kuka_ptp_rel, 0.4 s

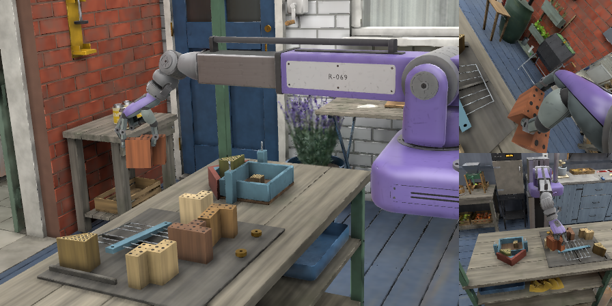R joints 11 89 214 23 -59 -40, 831 -69 222, 0 0 -100, 92 38 0, 62, tips 15 8 123, 24 85 123, 7 85 123, -8 29 64, -17 31 57. Torso joints 710. Base. Camera -125 1373 674, 41 -87 -28, -91 -42 -5

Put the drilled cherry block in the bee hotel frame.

PTP_REL {A1 7.00, A2 0.17, A3 15.9, A4 9.06, A5 -11.58, A6 -22.35}
GRIP(47.2)
